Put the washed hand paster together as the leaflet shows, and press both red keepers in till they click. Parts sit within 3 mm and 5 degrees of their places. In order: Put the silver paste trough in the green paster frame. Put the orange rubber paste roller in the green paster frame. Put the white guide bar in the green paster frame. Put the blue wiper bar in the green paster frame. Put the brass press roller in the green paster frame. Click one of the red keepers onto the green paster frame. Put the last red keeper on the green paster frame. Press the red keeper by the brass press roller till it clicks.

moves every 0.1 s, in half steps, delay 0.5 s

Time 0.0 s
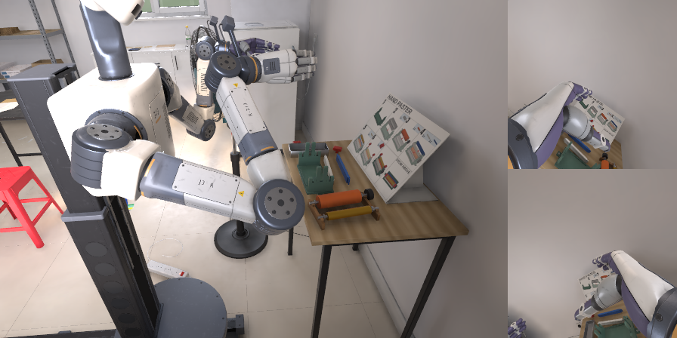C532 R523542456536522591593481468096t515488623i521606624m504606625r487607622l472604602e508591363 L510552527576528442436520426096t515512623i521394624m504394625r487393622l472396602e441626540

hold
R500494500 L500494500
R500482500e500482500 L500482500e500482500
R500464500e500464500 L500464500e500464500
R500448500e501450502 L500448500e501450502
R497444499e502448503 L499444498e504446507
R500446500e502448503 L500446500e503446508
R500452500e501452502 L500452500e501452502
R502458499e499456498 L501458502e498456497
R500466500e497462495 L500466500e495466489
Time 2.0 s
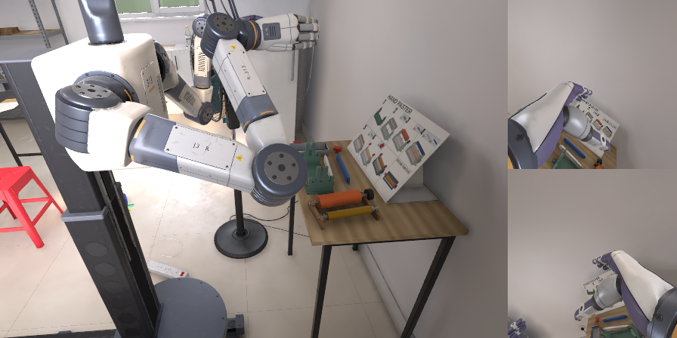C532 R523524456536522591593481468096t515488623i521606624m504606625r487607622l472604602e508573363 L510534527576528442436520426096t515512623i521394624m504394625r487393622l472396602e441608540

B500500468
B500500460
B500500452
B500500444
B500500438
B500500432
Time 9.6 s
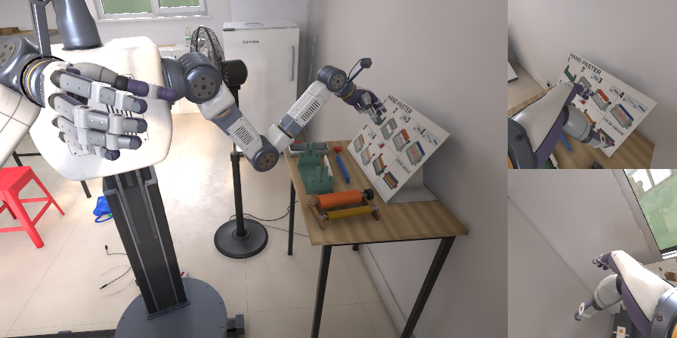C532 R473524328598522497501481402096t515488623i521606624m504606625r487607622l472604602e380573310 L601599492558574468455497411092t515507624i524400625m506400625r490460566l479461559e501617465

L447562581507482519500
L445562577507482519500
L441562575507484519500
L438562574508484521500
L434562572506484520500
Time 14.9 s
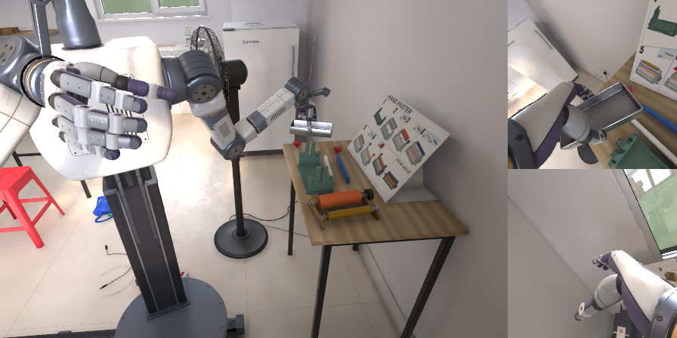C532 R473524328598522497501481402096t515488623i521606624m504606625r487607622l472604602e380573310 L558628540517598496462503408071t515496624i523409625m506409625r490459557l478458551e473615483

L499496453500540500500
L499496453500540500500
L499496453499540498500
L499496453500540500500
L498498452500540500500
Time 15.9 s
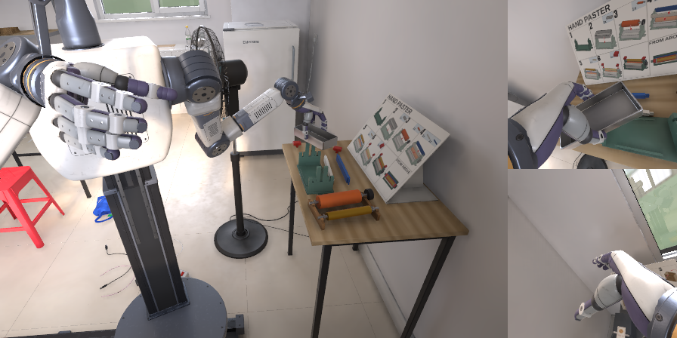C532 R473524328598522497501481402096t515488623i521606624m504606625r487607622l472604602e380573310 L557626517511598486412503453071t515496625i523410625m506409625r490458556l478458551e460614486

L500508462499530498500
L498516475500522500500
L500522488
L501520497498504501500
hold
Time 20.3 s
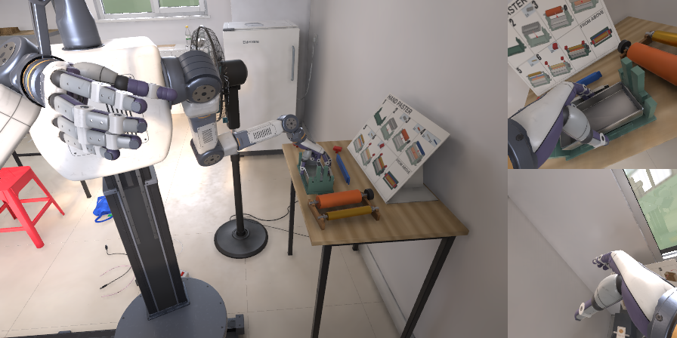C532 R473524328598522497501481402096t515488623i521606624m504606625r487607622l472604602e380573310 L556659502503598483400502494086t515504624i524403626m506403625r490459561l478461555e456619478

L502422473499472498500
L503448463498462497500t500495500i500502500m500501500
L504466457498460497500t500496500i500501500m500502500r500500499
L504476457498460497500t500498500i500503500m500503500r500501500
L502484458498458497500t500495500i500503500r500500499
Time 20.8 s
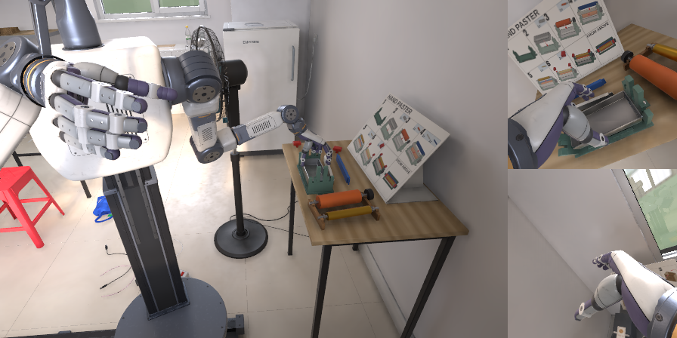C532 R473524328598522497501481402096t515488623i521606624m504606625r487607622l472604602e380573310 L557644501504598483401502489081t515501625i524406626m506405626r490460566l478461559e456617481

L502488458498458497500t501490500i500504500m500506499r500500497l500500498
L504490457498458497500t500499500i500501500m500501500r500499500l500499500
L504490457498460497500t500503500m500499500r500500501l500500501
L504492457498460497500
L502494458499460498500
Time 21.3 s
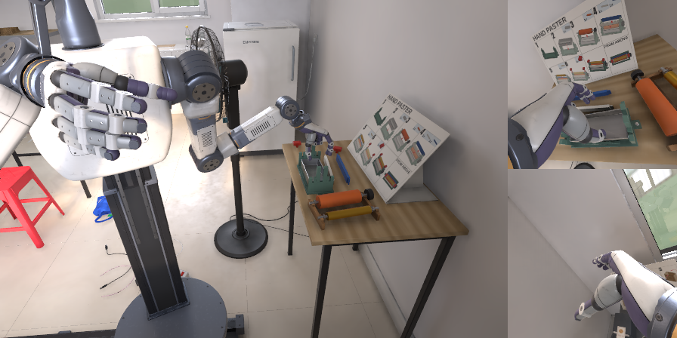C532 R473524328598522497501481402096t515488623i521606624m504606625r487607622l472604602e380573310 L557635492513598484410505457063t515492625i524414626m506414626r490460566l479461559e456623470

L503492460499458498500
L504492457500458496500
L504492457500458496500
L504494457498460497500
L503494460499460498500
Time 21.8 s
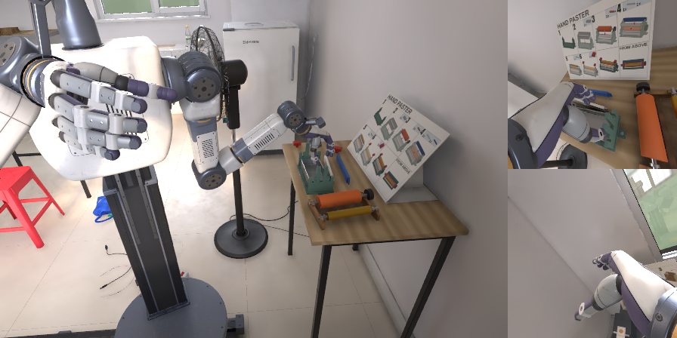C532 R473524328598522497501481402096t515488623i521606624m504606625r487607622l472604602e380572310 L558633481520597488430506429062t515491625i524415626m506415625r490460566l479461560e461629454

L505494459499460498500
L504496457499458498500
L507496458498458497500
L507500458500458496500
L508504460500460496500
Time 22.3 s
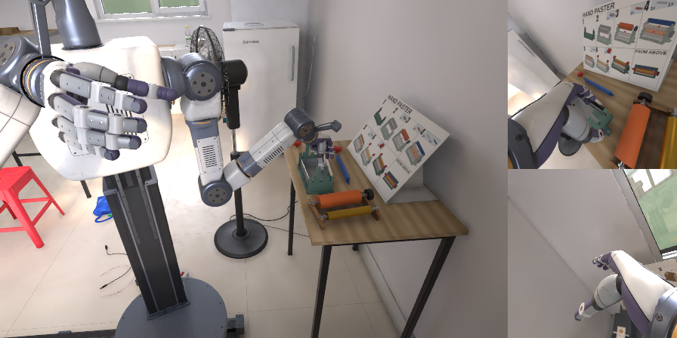C532 R473524328598522497501481402096t515488623i521606624m504606625r487607622l472604602e380572310 L559631472526596495459507409062t515492625i524415626m506415625r490460566l479461560e468631436

L508510460499460498500
L513522464499460498500e526488455
L520540468498462497500
L525562480499472498500
L526576493499486498500
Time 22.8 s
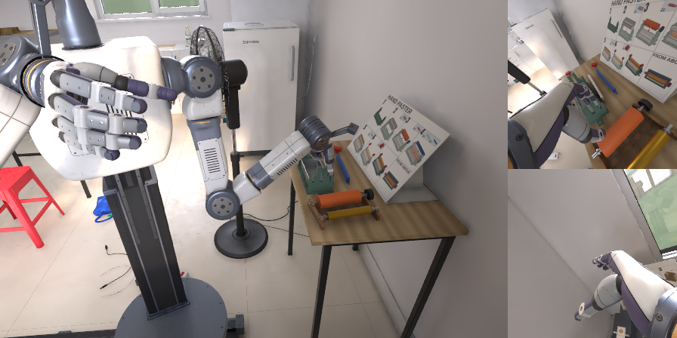C532 R473524328598522497501481402096t515488623i521606624m504606625r487607622l472604602e380572310 L561631462530595504494506400062t515492625i524415626m506415625r490460566l479461560e475629419

L522572505
L516556507
L508532505
L504512502
hold
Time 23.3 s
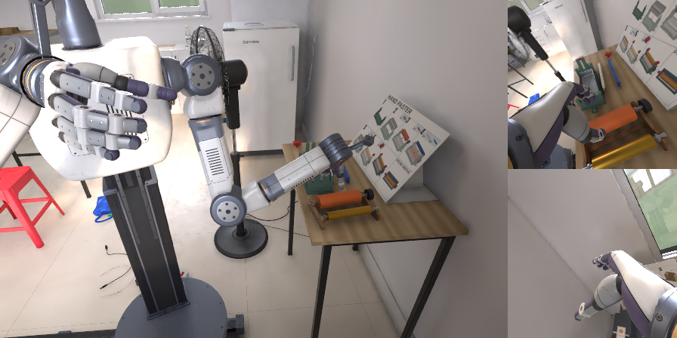C532 R473524327598522497501481402096t515488623i521606624m504606625r487607622l472604602e380573310 L566642456529595511520505402062t515492625i524415626m506415625r490460566l479461560e479627411

hold
L500500500
L500502500
L504512500
L508524502
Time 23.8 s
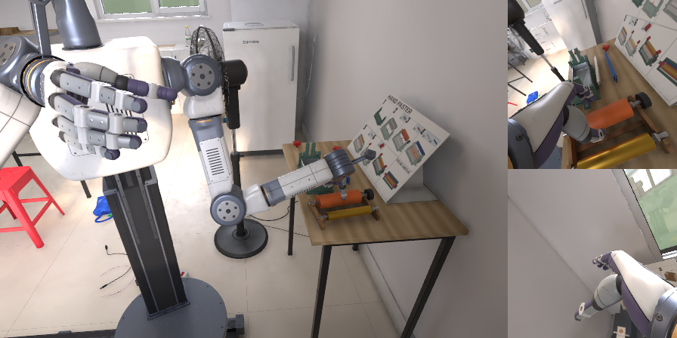C532 R473524328598522497501481402096t515488623i521606624m504606625r487607622l472604602e380573310 L568649457530595511520505402062t515492625i524415626m506415625r490460566l479461560e479627412

L511532502
L509532504
L509530504
L509528504
L507522503
L506516501
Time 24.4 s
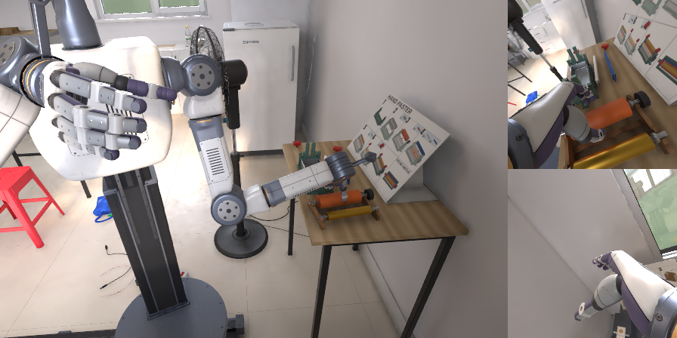C532 R473524328598522497501481402096t515488623i521606624m504606625r487607622l472604602e380573310 L569653457530595511520505402062t515492625i524415626m506415625r490460566l479461560e479627413

hold
hold
hold
Lt500496500i500504500m500505500
hold
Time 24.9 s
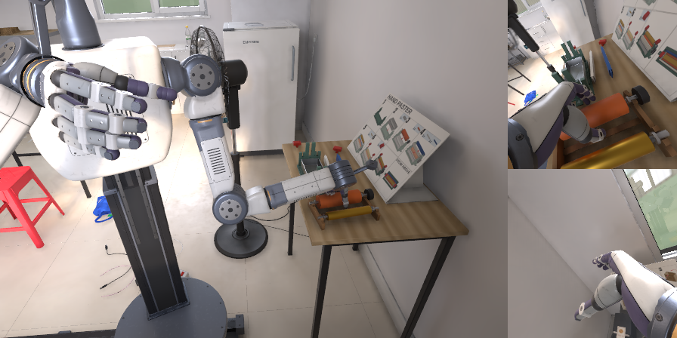C532 R473524328598522497501481402096t515488623i521606624m504606625r487607622l472604602e380573310 L571659458530595511520505402062t515492625i524415626m506415625r490460566l479461560e480628414

Lt500496500i500504500m500505500
Lt500496500i500504500m500505500
Lt500496500i500505500m500505500
Lt500496500i500505500m500505500
Lt500496500i500506500m501500500
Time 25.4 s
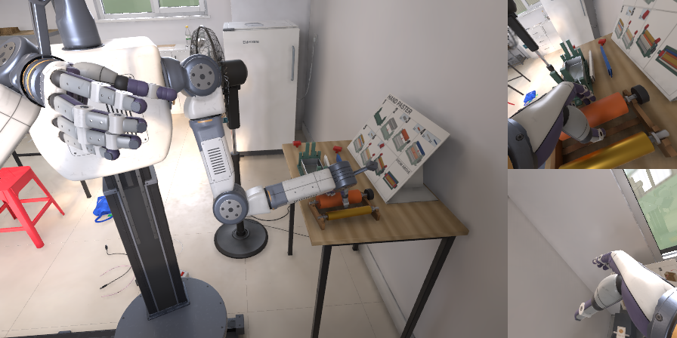C532 R473524328598522497501481402096t515488623i521606624m504606625r487607622l472604602e380573310 L571660458530595511520505402056t515489625i524418626m506418625r490460566l479461560e480628414

Lt500496500i500501500m500499500
Lt500499499i500502499m500502499
Lt501487497i499508498m500509498r500500499l500500499
Lt502474494i499516497m500515496r500500497l501500497
Lt503465490i498520496m499518495
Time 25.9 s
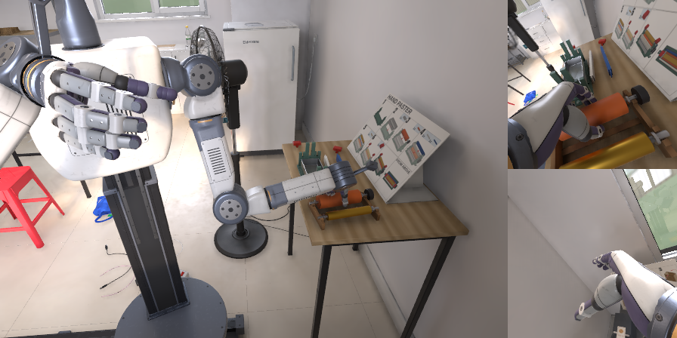C532 R473524328598522497501481402096t515488623i521606624m504606625r487607622l472604602e380573310 L571660458530595511520505402046t515484625i524423626m506422626r490460566l479461560e480628414

L499490498r500500497l501499497
L499472498t503465489i498520495m499518494r500500497l501499497e507500503
L500440500e514496500
L501404502r500500497l500500498e526492496
L497384507500504500500e528492496
L493384516500516500500i498519496r500499497l500500498e523498509
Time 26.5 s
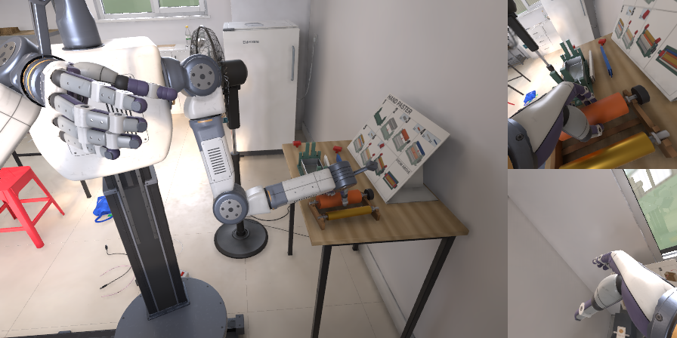C532 R473524328598522497501481402096t515488623i521606624m504606625r487607622l472604602e380573310 L571659458529595511520505402042t515481624i524425625m506424625r490460563l479461557e480628414

L490406525500528500500e507504526
L488432534500536500500
L486454537500540500500r500499498l500499499
L487468539502542499500
L487476539502542499500
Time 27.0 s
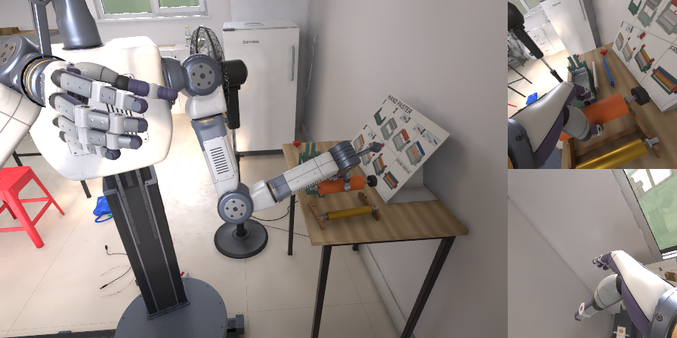C532 R473524327598522497501481402096t515488623i521606624m504606625r487607622l472604602e380573310 L571639458530595509516505401042t515482624i524425625m506425625r490460559l479460553e484627414

L486482537500540500500r499498499l500499499
L486484537500540500500
L487486539500540500500e472508565
L487490539500542500500e472506568
L486492537500542500500e472502568
